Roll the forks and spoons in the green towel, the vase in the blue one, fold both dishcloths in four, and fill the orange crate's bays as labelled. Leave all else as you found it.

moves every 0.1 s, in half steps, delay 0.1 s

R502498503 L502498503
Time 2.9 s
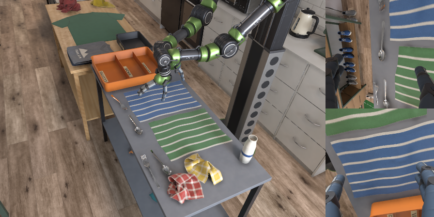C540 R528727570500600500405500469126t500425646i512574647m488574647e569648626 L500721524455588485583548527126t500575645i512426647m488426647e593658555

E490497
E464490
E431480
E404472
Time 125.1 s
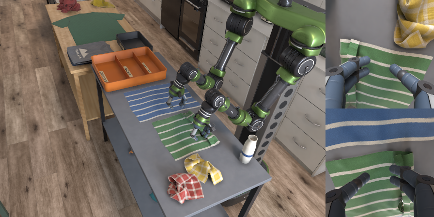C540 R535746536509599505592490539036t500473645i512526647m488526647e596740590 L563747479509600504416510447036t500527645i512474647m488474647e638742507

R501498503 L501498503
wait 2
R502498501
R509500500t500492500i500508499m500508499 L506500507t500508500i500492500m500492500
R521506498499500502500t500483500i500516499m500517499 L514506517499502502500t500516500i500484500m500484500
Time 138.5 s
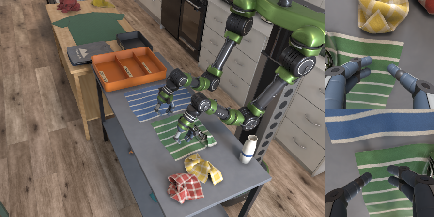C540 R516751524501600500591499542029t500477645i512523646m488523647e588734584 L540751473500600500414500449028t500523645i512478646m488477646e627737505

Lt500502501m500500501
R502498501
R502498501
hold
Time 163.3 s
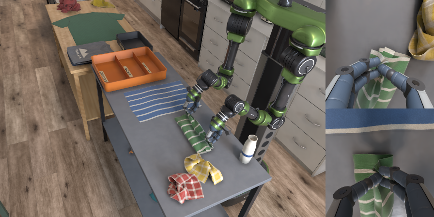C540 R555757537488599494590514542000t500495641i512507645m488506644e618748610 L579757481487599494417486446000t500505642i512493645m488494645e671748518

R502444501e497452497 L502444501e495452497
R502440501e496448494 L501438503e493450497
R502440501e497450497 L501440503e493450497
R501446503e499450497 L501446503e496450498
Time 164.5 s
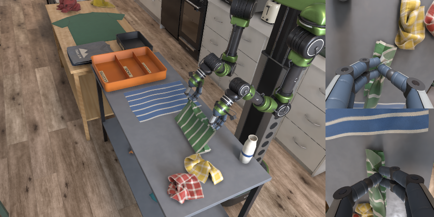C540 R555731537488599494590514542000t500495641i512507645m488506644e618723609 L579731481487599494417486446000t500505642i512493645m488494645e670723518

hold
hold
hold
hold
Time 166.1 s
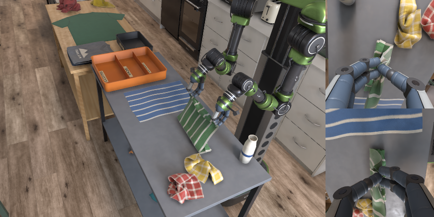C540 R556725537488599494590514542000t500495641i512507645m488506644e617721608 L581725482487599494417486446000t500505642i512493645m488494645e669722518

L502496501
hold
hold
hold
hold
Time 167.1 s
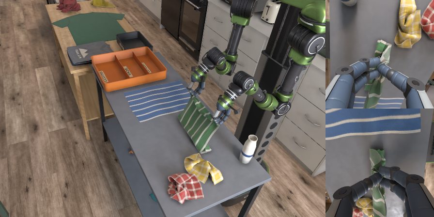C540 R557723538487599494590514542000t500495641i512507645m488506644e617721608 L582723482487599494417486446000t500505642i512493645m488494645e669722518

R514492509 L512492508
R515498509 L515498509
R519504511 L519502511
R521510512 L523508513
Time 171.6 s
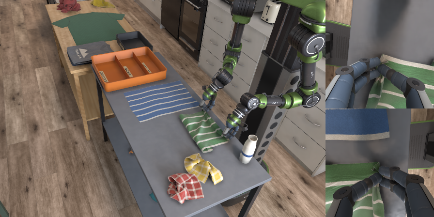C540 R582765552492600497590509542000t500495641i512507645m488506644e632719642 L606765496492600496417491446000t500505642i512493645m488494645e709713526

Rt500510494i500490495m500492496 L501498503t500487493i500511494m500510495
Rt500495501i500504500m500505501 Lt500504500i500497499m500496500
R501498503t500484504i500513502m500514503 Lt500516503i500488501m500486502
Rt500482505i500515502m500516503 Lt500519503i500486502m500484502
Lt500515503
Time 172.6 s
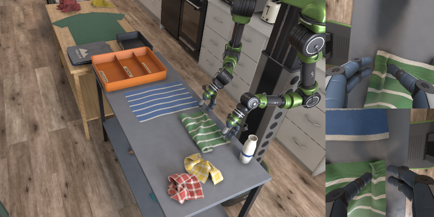C540 R582765552492600497590509542027t500477646i512522646m488522647e633718642 L606765496492600496417491446028t500523646i512479647m488478647e709713526

R503482499 L502482501i500494500
R503476499 L501476503
R502476501 L501474503
R502474501m500501500 L500474504
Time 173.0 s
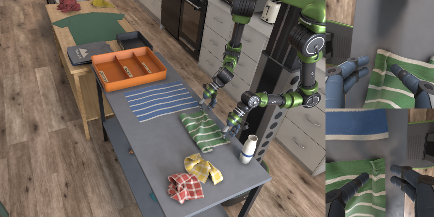C540 R582762552492600497590509542039t500472646i512527647m488527647e632719642 L606762497492600496417491446039t500529646i512473647m488473647e709713526

R501474498 L500474504
R499474497 L497474503
R496476494t500496500i500504500m500504500 L493476501501502498500t500504500i500496500m500496500
R491478491501502498500t500487500i500512500m500512500 L486478502501504498500t500512500i500488500m500488500
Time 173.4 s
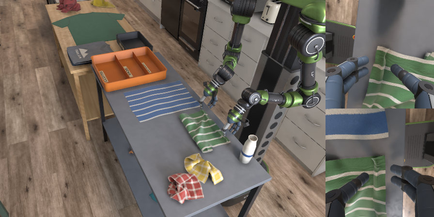C540 R582757552492600497590509542039t500471646i512528647m488528647e632719641 L606757497492600496417491446040t500529646i512472647m488472647e709713526

R486480487t500480500i500520500m500520500 L478480501501504498500t500520500i500480500m500480500
R481482484502502496500t500476500i500524500m500524500 L471482500501506498500t500525500i500475500m500475500
R478482481 L465482499502506496500t500519500i500480500m500480500
R474482479502502496500 L462482500502506496500m500488499
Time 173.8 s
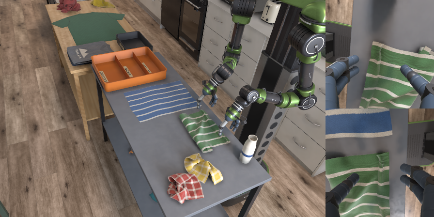C540 R579754549493600497591507541083t500449646i512549647m488549647e631720636 L602754497494600496415493448084t500551646i512450647m488450648e704715525

R474482479 L462482500502506496500
R474482479502502496500 L464482501502508496500
R476484480 L464482501
R474484479501502498500 L463484498501506498500
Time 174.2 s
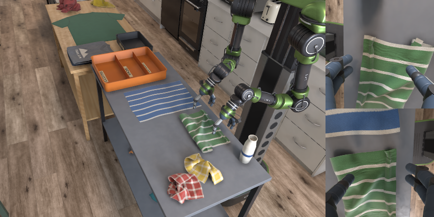C540 R575751545495600498591505541094t500444646i512555647m488555647e629721629 L595751497496600498413495452098t500558646i512443647m488443647e695718523

R474486479501504498500 L463488498501506498500
R473490478 L462492496501506498500
R473494477501502498500 L460494495501504498500
R472500476 L460498495501502498500
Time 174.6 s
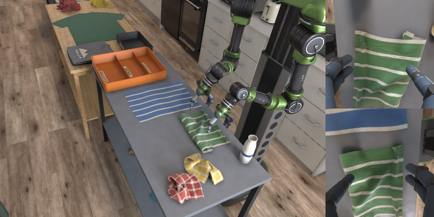C540 R570749541497600499592504539094t500444646i512555647m488555647e626722622 L588749497497600498411497455099t500558646i512442647m488443647e687720521

R472502476 L460502495501502498500
R471502473499500497500 L460504495501502498500
R470502475 L459502494501502498500
R470504475501502498500 L460502492
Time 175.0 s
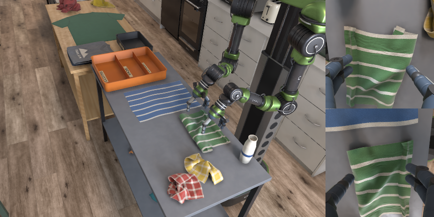C540 R564749537498600499592502539094t500444646i512555647m488555647e622722616 L581749495499600499410498456099t500558646i512442647m488443647e678721520

R470504475 L460504492501502498500
R471504473 L461504493
R471502473501500498500 L459502494500502500500
R472504476 L461502493500502500500
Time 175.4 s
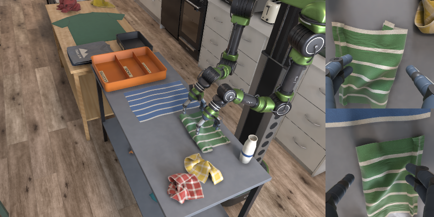C540 R559750532499600500592501538095t500444646i512555647m488555647e619721610 L573750494500600500410500457099t500558646i512442647m488443647e670722518

R473502477 L463502494
R481502484500502500500 L473502496
L487500499500500500500
hold
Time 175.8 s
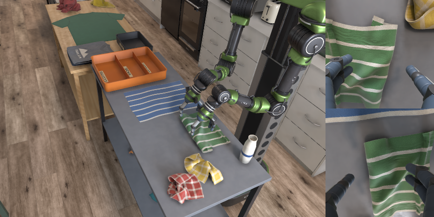C540 R554751528500600500593500538095t500444646i512555647m488555647e615720604 L567751493500600500409500457099t500558646i512442647m488443647e664722517

hold
hold
R502510501 L502512501500502500500t500501500
R500522500t500504500i500496500m500496500 L502524501t500495500i500504500m500505500
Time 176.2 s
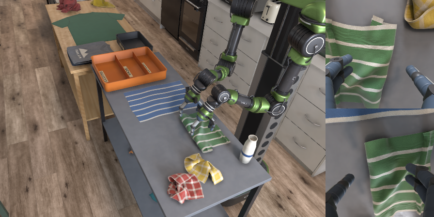C540 R554751528500600500593500537095t500444646i512555647m488555647e615720604 L567751493500600500409500458099t500558646i512442647m488443647e663722517

R500532500t500501500i500499500m500499500 L502534501500502500500t500499500i500501500m500501500
R503534499t500506500i500495500m500495500 L500534500500502500500t500492501i500506501m500507501
R502534501500502500500t500499500i500501500m500501500 L499534502500504500500t500502500i500499500m500499500
R502534501 L499532502
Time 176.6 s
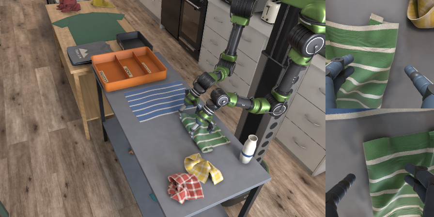C540 R554756528500600500593500537088t500447646i512552647m488552647e615720605 L567757493500600500409500459091t500554646i512446647m488447647e665722517

R502532501 L502532501t500504499i500498499
R503530499 L502530501500502500500
R503526499498502499500 L502526501
R502522501 L500522500
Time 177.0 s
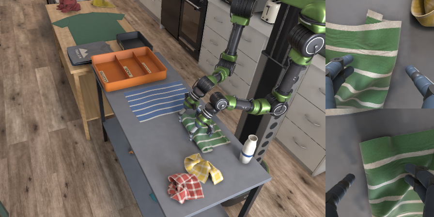C540 R554762527500600501593500536092t500445646i512554647m488554647e616721606 L567762493501600500408501460096t500557646i512444647m488444647e666722517

R501518503 L502518501
R501516503 L502516501
R502516501 L502514501
R502514501 L502514501
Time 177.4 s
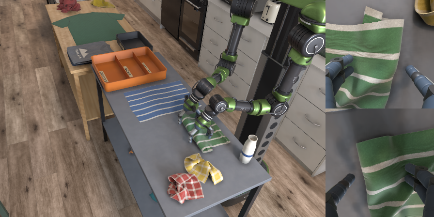C540 R554766528501600500593500536092t500445646i512554647m488554647e616721606 L566766493501600500408501461096t500557645i512444646m488444647e666722517

R502510501 L502510501
hold
hold
hold
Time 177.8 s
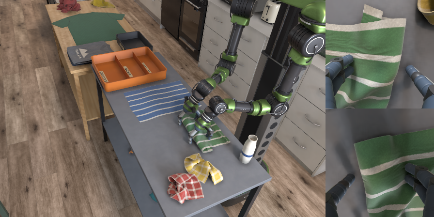C540 R554768527501600500593500536091t500445646i512553647m488554647e616721607 L567768492501600500408501461096t500557645i512444646m488444647e666722517

Rt500503500i500498500m500498500 Li500501500
Lt500496500i500503500m500503500
R500498500t500502500m500498500 Lt500497500i500502500m500502500
Rt500503500i500497500m500497500 Lt500495500i500504500m500504500
Ri500497500m500497500 Lt500497500
Ri500498500m500498500 Lt500496500i500503500m500503500
Rt500507500i500495500m500495500 Lt500499500i500501500m500501500
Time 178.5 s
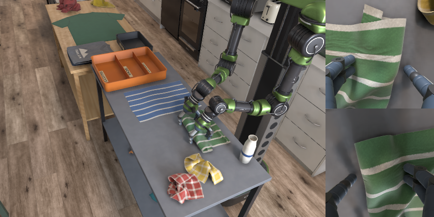C540 R554767527501600500593500536084t500449646i512550647m488550647e616721606 L567768492501600500408501461087t500552645i512448646m488448647e666722517

Rt500502500i500498500m500498500
Rt500506500i500495500m500495500 Lt500498500i500503500m500503500
Rt500501500i500499500m500499500 Lt500496500
Rt500506500i500495500m500495500 L499498502t500498500
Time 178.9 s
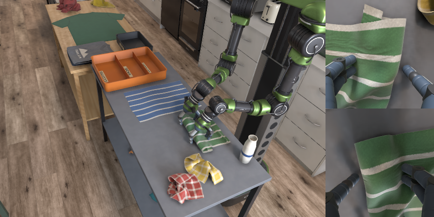C540 R554767527501600500593500536076t500454646i512546647m488547647e616721606 L567768492501600500408501461084t500551645i512450646m488450647e666722517

Rt500499500i500499500m500499500
Rt500501500i500497500m500497500 Lt500498500i500503500m500503500
Lt500496500
Lt500498500
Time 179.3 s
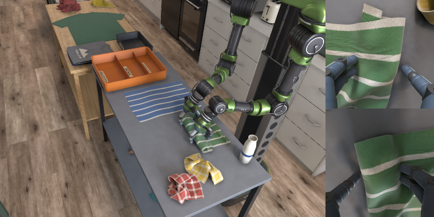C540 R554767527501600500593500536072t500455646i512544647m488544647e616721606 L566768493501600500408501461079t500548645i512452646m488452647e666722517

Lt500495500i500504500m500504500
Rt500503500i500497500m500496500 Lt500498500
Rm500498500 Lt500496500
Rm500497500 Lt500501500
Rt500504500i500497500m500497500 Lt500501500
Ri500497500 Lt500498500i500503500m500503500
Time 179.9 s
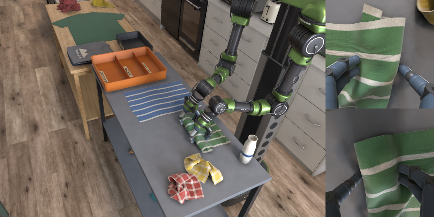C540 R554767527501600500593500536066t500458646i512541647m488541647e616721606 L566768493501600500408501461070t500543645i512456646m488456647e666722517

Lt500495500
Rt500507499i500494500m500494500 Lt500498500
Rt500512498i500490499m500490499 Lt500496500i500503500m500503500
Rt500512498i500490499m500490499 Lt500498500i500503500m500503500
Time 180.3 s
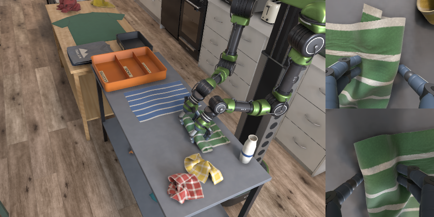C540 R554767527501600500593500536059t500462646i512538647m488538647e616721606 L566768493501600500408501461065t500541645i512459646m488459647e666722517

R500498500t500510498i500490499m500490499 L500500500t500497500
Rt500507499i500493499m500493499 Lt500497500i500503500m500503500
Rt500503500i500495500m500495500 Li500502500m500502500
Rt500501501 Lt500493499i500505500m500505500
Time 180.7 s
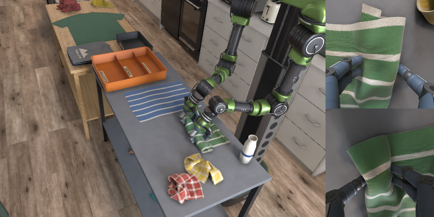C540 R554767527500600500593500536035t500475643i512527646m488527646e616721606 L566768492501600500408501461060t500538645i512462646m488461647e666722517

R501500503 Lt500498500i500501500m500501500
Rt500500501 Lt500494499i500505499m500505499
Lt500492499i500507499m500508499
Rt500499500 Li500507499
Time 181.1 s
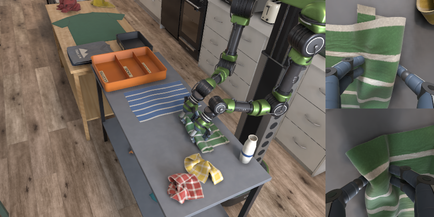C540 R554767527501600500593500536032t500476644i512524646m488525646e616721606 L566768492501600500408501461053t500534645i512465646m488464646e666722517

Rt500498500i500501500m500501500 Lt500492498i500507499m500508499
R500498500t500497501i500503501m500502501 Lt500495500i500505500m500505500
Rt500496501i500504501m500504501 Lt500498500
Lt500500501i500502501
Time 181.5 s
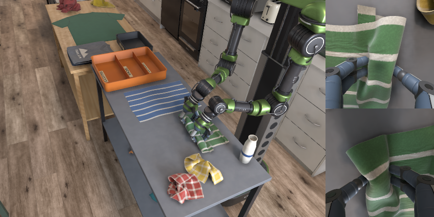C540 R554767527501600500593500536035t500474645i512525646m488526646e616721606 L566768492501600500408501461037t500525644i512472645m488471646e666722517

Rm500502500 Lm500502500
Rt500501500i500499500m500499500 Li500501500m500501500
Rt500506499i500496499m500495499 Lt500501500i500500501
Rt500510497i500493498m500492498 Lt500503500i500498500m500499500
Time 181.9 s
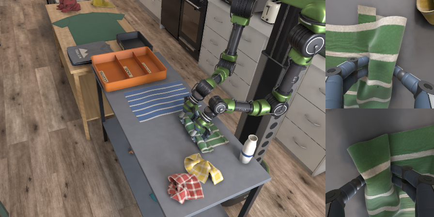C540 R554767527501600500593500536040t500471646i512528647m488528647e616721606 L566768492501600500408501461037t500526645i512473646m488472646e666722517

Rt500511497i500491498m500491498 Lt500505500i500497500m500498500
Rt500507498i500494499 Lt500504501
Rt500502500i500497500m500497500
Rt500502500i500498500m500497500 Li500500501
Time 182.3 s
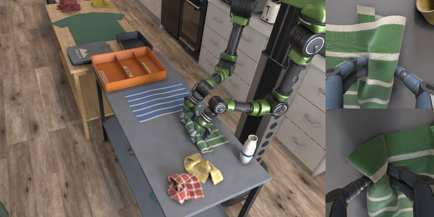C540 R554767527501600500593500536023t500481643i512520645m488521645e616721606 L566768492501600500408501461043t500530645i512470646m488470646e666722517

Rt500501500m500498500 Lt500496499i500504500m500503500
Rt500500501i500499501 Lt500491498i500507499m500506499
Rt500499501i500500501m500499500 L500498500t500488497i500509498m500509499
Rt500500501i500499500 Lt500490498i500508498m500508499
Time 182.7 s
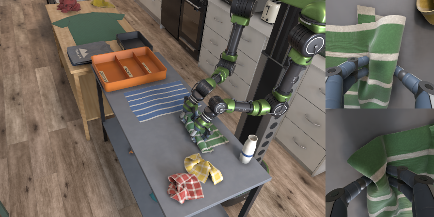C540 R554767527501600500593500536022t500481644i512520646m488520646e616721606 L566768492501600500408501461037t500526645i512473646m488473646e666722517

Rt500505499i500496499m500496499 Lt500491498i500509498m500508499
Rt500509497i500493498m500493498
Rm500492498 Lt500493499i500508499m500507499
Rt500507498i500494499 Lt500493498
